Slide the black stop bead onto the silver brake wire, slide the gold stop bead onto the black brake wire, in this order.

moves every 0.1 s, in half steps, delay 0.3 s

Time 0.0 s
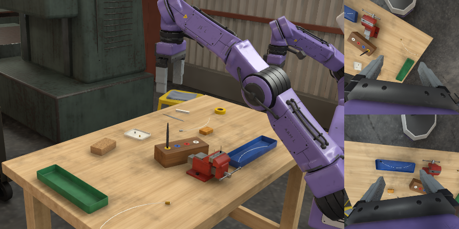C521 R598606606500600500457500410094e672589621 L504585527500600500457500410094e560567477

hold
R500496500 L500496500e500496500
R500484500e500484500 L500484500e500484500
R500468500e500468500 L500468500e500468500
R501450498e500452500 L500450500e498458503
R501436498e499438497 L500434500e493458510
R501428498e499432497 L500428500e491458513
R500430500e499432497 L500430500e492454512
R500436500e498436499 L500436500e497446505
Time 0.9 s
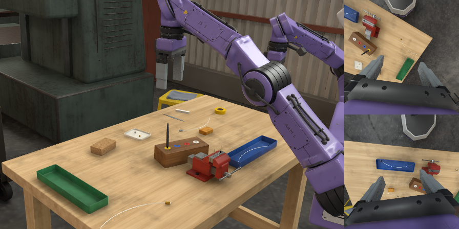C521 R598603606500600500457500410094e672585621 L504581527500600500457500410094e560563477

R500438500e500438500 L500440500e498444503
R500442500e500442500 L500442500e501438498
R500442500e500442500 L500442500e501438498
R500442500e500442500 L500442500e501438498
R500444500e500444500 L500444500e503436495
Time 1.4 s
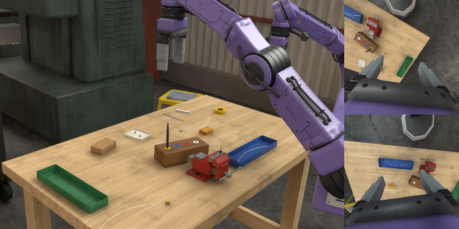C521 R598589606500600500457500410094e672572621 L504568527500600500457500410094e559554479

R500454500e501450503 L500454500e509426487
R500470500 L499468497e508442488
hold
hold
L500498500
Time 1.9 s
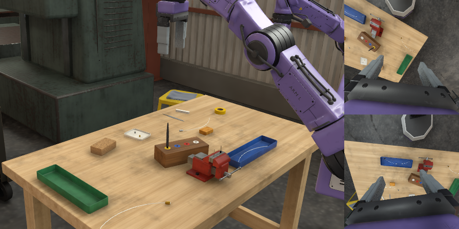C521 R598578606500600500457500410094e672561621 L504557527500600500457500410094e559541478

hold
hold
hold
R489518491500490500494
R476540482500480500485
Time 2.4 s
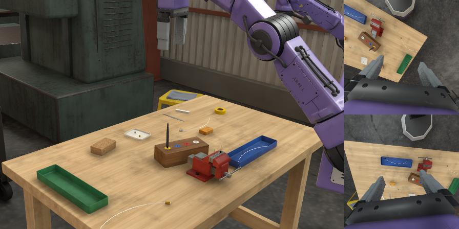C521 R598577606500600500457500410094e672559621 L504555527500600500457500410094e560537477

R460568473500468500500
R448588466500460500491
R442600461500456500500
R439604459499452502490
R437606458499450502500e447524515
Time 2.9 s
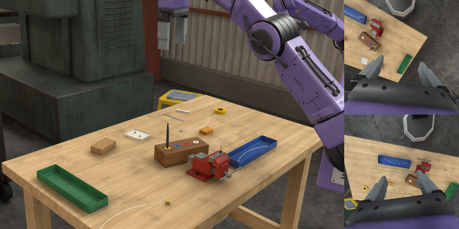C521 R595583603500600500467500406070e670561622 L504555527500600500457500410094e560537477

R436608455499450502491
R436608455499450502500
R436610455501450503490
R435608457501450503500
R437608458501450503491e427528502
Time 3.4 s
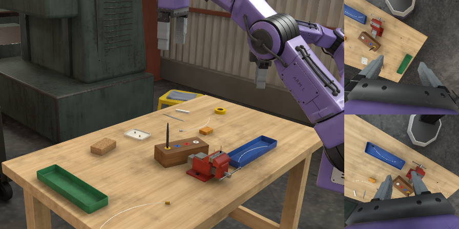C521 R583603595501600500498500400051e660564625 L504555527500600500457500410094e560537477

R437606458499448502500e423534499
R438602456499448502491
R440596457499450502500
R440590457499450502497
R440584457499450502500
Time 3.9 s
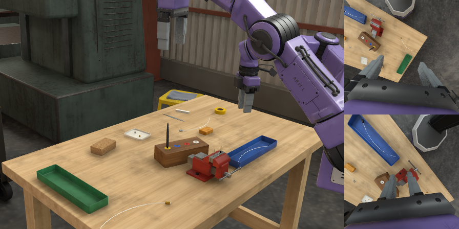C521 R570624587501600501532500405023e646568626 L504555527500600500457500410094e560537477

R438578456499450502500e426538482
R440564460499456502500e431540480
R447552464501462503500e441534480 Le500500500
R460534473501470503500
R472522481501478503500
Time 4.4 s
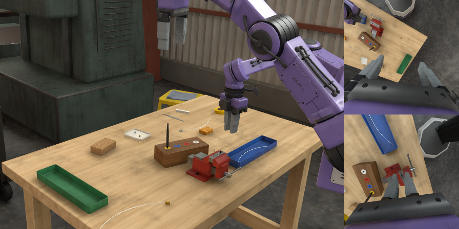C521 R559641579501600500561499421020e630574623 L504555527500600500457500410094e560537477

R483512489499486502500
R490506493
R495506497
R497508498
R498510499
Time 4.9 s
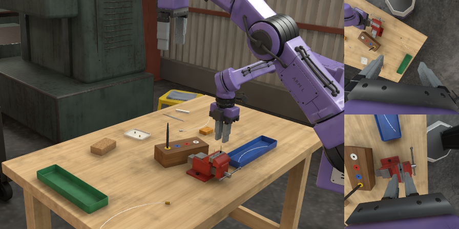C521 R552647575500600500574500433020e621579620 L504555527500600500457500410094e560537477

R500508500
R500506500
L500500500
hold
hold
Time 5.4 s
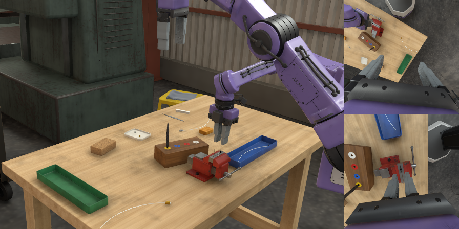C521 R551649574500600500575500434020e621580619 L504555527500600500457500410094e560537477

R498518499
R498534499502498501496
R498546499
R499546502
R500540500e497524501
R500530500
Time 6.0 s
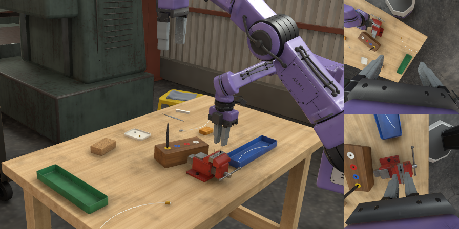C521 R551651574500600500575500434017e620581619 L504555527500600500457500410094e560537477

R500520500
R500512500
R500508500
hold
hold
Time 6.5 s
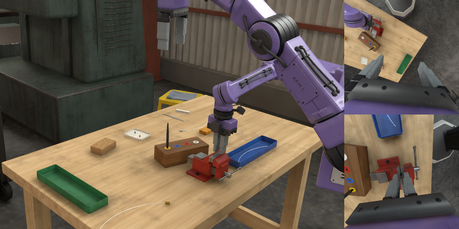C521 R551659574500600501575501434016e619585619 L504555527500600500457500410094e560537477

R500500500500500500484
hold
hold
hold
hold
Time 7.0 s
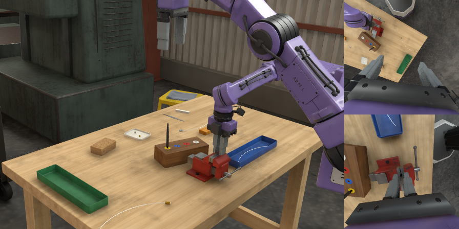C521 R551660574500600501575501434008e619585619 L504555527500600500457500410094e560537477

hold
R500492500
R500486500
R500476500
R501468498
R501464498
R500462500
R500464500
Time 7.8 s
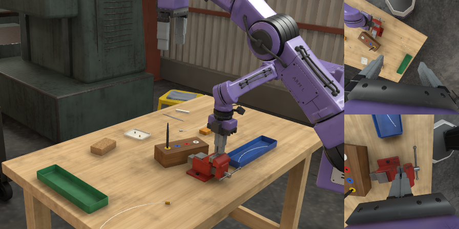C521 R551658574500600501575501434005e619584619 L504555527500600500457500410094e560537477

R497468498
R486474481e483492489
R472480467e466498479
R465486459
R468490462
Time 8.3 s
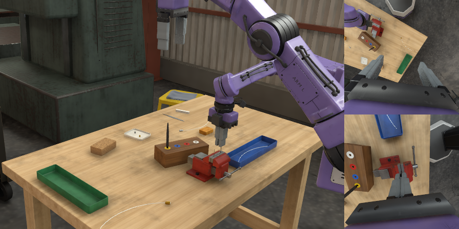C521 R551651574500600501575501434005e620580619 L504555527500600500457500410094e560537477

R476494472
R485496483
R492500490
R496506495
R498508499
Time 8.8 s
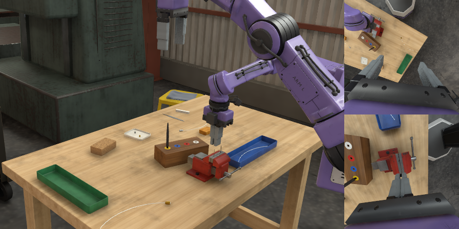C521 R545648568500600501575500434005e614580615 L503556527500600500457500410094e560537477

R500510500
hold
hold
R500502500
hold
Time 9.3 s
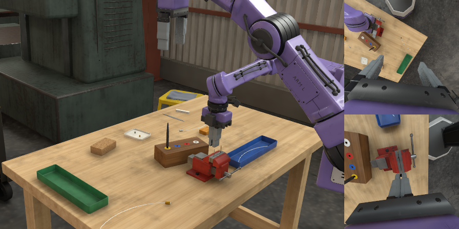C521 R544649567500600501575501434005e612580614 L504555527500600500457500410094e560536477

hold
R500504500
R500508500
R500510500
R500512500
R500510500
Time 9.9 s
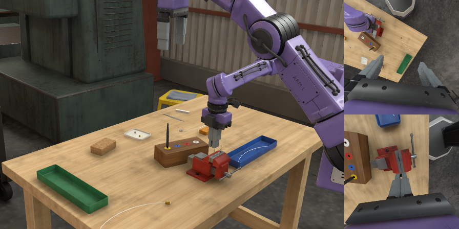C521 R544650567500600501575501434005e612580614 L503555527500600500457500410094e560536477

R500508500
R500506500
hold
R500504500
R501504498
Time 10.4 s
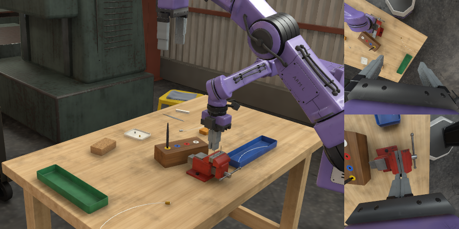C521 R544652567500600501575501434005e612581614 L504555527500600500457500410094e560536477

R501506498
hold
R500504500
hold
hold
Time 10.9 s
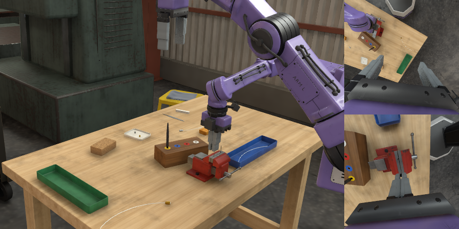C521 R544653567500600501575501434005e612581614 L504555527500600500457500410094e560536477

hold
R500512500
R500524500
R500534500e498522499
R500534500
R500528500
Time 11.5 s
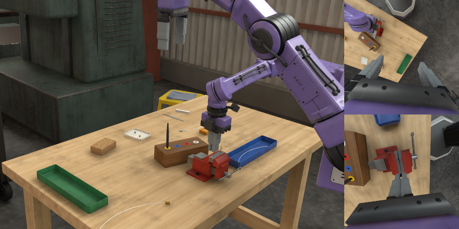C521 R544653567500600501575501434005e612582614 L504555527500600500457500410094e560536477

R501518498
hold
R500506500
R500502500
hold
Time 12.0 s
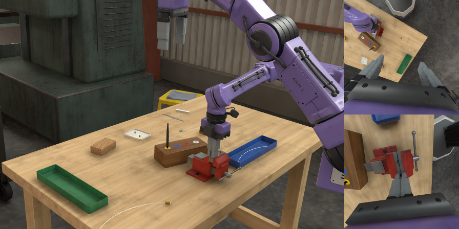C521 R544659567500600501575500434005e611585614 L504555527500600500457500410094e560538477

hold
R500502500500500500515
hold
hold
hold
R500496500
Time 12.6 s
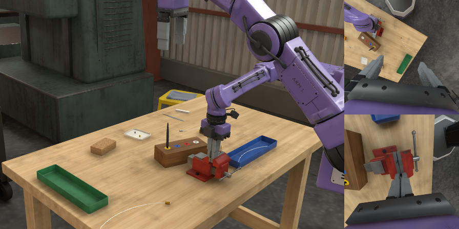C521 R544660567500600501575501434019e611585614 L504555527500600500457500410094e560538477

R500486500
R500472500
R500456500
R503444502e510478507
R513440521500502500500
R529444543
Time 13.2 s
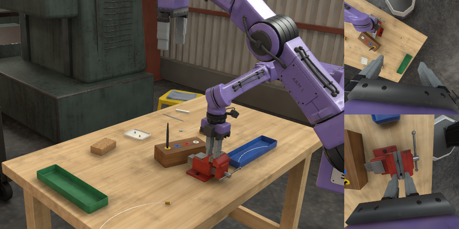C521 R544658567500600501575501434020e611584614 L504555527500600500457500410094e560538477

R545446573498504499500
R560448598498506499500e592482550
R570454614498508499500e610488552
R576460623500510500500e619496548
R581468627501510498500e622502541
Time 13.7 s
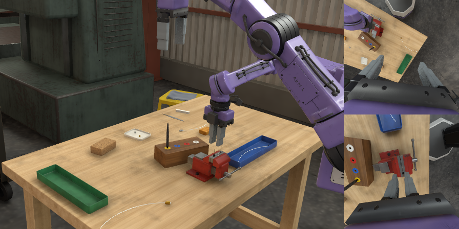C521 R547648572499600501575501433020e617579617 L503555527500600500457500410094e560537477

R583474628501510498500
R582476629499510497500
R582478629499508497500
R581480631499508497500
R582480629501508498500
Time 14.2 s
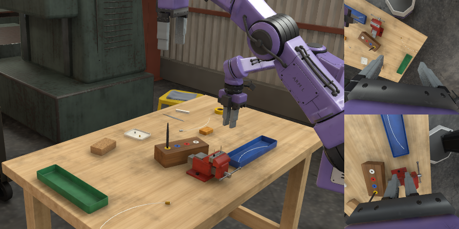C521 R562640595499600500570501429020e640578627 L504555527500600500457500410094e560537477

R582480629501510498500
R580480628501510498500
R576482621501508498500
R569484609501508498500
R555488587
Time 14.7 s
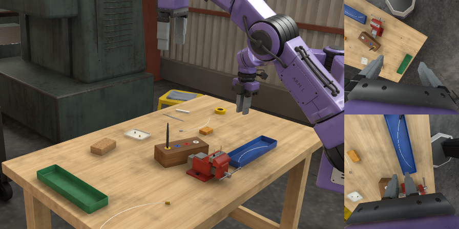C521 R577636620500600500566500425020e661581628 L504555527500600500457500410094e560537477

R540490563
R525494538500502500500
R515496524
R508498513500502500500
hold
